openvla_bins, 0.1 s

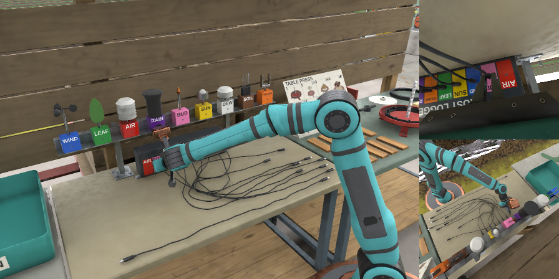R -201 112 1396, -39 21 90, -87 25 -43, 10. Camera 768, -4 -90 -44

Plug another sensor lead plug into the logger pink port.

126 127 130 128 128 128 1
